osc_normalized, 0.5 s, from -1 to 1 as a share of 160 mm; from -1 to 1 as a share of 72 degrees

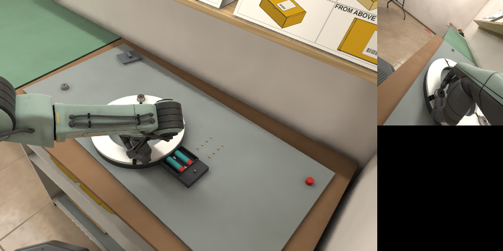R 488 -83 809, 1 0 -100, 6 100 0, 16, tips 22 32 129, 23 81 130, 8 53 89, -13 48 79. Base. Camera 168 -549 1510, 53 45 -72, 68 -73 5

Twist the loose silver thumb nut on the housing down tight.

[-0.012, 0.010, 0.001, -0.001, 0.001, 0.515, 0.72, 0.000, 0.000, 0.000, 0.000, 0.000, 0.000, 0.000, 0.000, 0.000, 0.000, 0.000, 0.000, 0.000, 0.000, 0.000]
